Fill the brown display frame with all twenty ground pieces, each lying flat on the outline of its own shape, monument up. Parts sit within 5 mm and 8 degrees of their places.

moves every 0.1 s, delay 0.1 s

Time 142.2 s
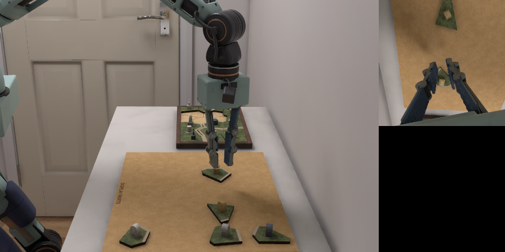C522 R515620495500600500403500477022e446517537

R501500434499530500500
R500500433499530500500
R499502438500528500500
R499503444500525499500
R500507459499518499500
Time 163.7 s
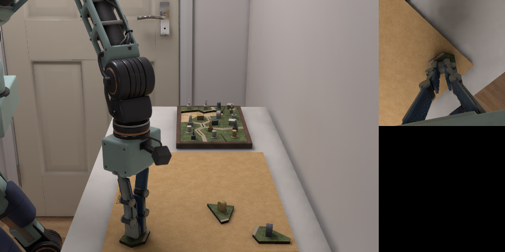C522 R472632454499600500447500415011e433510511

R505472519500493500500
R508470534500488500500
R512480548500482501500
R514493557500478501500
R516500562500477501500
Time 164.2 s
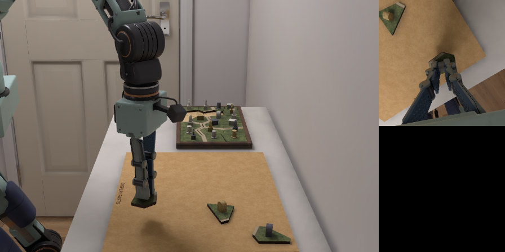C522 R478620474500600499471499404011e428498524

R516500564501477501500
R516499564501477500500
R516500562501477500500
R516500564500476500500
R516500563500477500500
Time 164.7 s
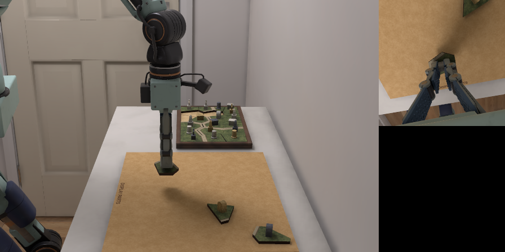C522 R486620508499600499515499401011e426494538

R515500564501477500500
R515500561501477501500
R516500562501477500500
R516500564501477500500
R516500563500477500500
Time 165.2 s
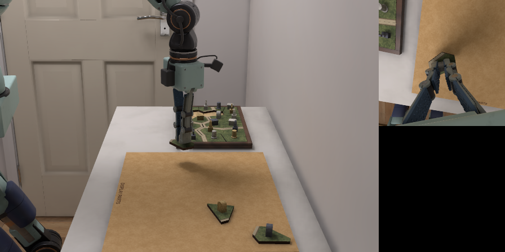C522 R495620542499600499556500417011e428495549

R515500562500477500500e507508525
R515500563501477500500
R515500563501477500500
R515500561501477500500
R516500563501476499500
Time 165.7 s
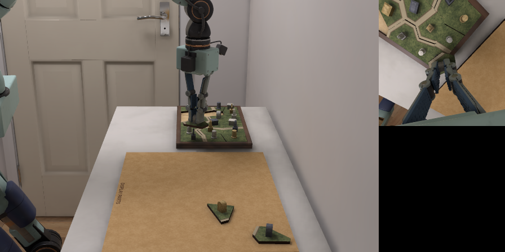C522 R503620573498600499583501445011e432499559

R516500562501477499500
R515500563501477499500
R515500562500477499500
R515500562500477499500
R514500554501480500500
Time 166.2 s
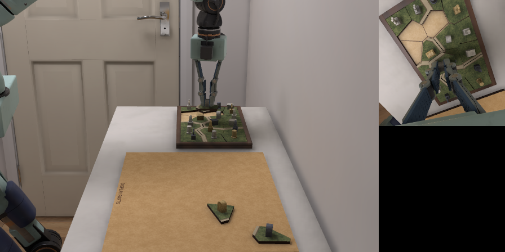C522 R512620610499600499600501490011e441515575

R512501544501484500500
R508508529501489499500
R504517517501494499500
R502522506
R501521502
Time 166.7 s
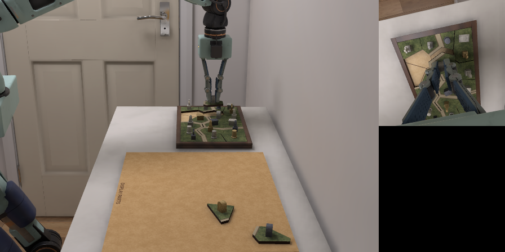C522 R516626624499600499600501509011e445529582

R500513500
R500504500
hold
R500500500500499500500
hold
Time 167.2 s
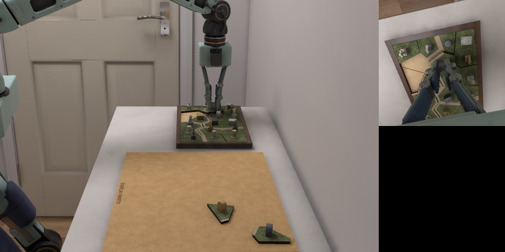C522 R516630624499600500600501509011e445530583

hold
R500502500
R500505500
R500506500
R500505500
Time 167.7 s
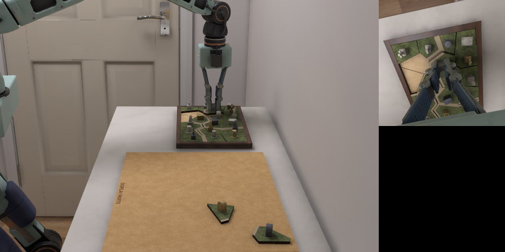C522 R516631624499600500600501509011e446531583

R501504500
R502503500
R502502500
R501502500
hold
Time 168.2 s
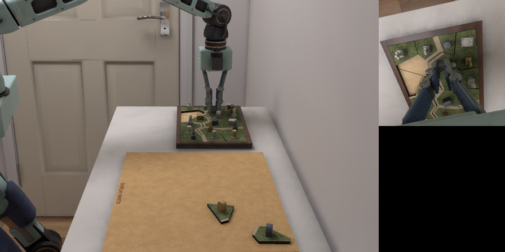C522 R517633624499600499600501509011e446532583

hold
hold
R500501500499500500507
hold
R500500500500500500500
hold
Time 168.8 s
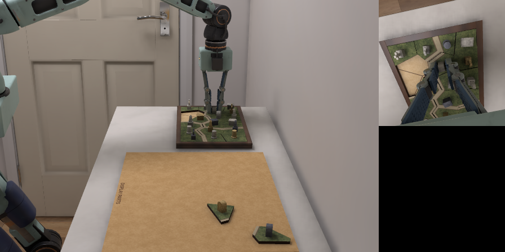C522 R517633624499600499600501509019e446533583

hold
R500500500
R500494500
R500485499
R500475494500501500500
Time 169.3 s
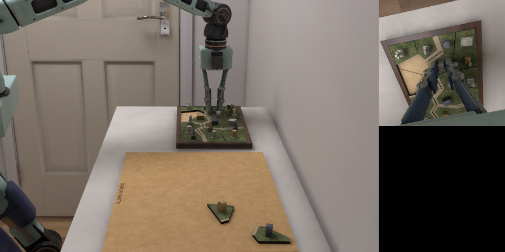C522 R517630624499600499600501509019e446531583

R500469486500503500500
R500473471500506500500
R499487455500509500500
R499497443500512500500
R500500437500513501500
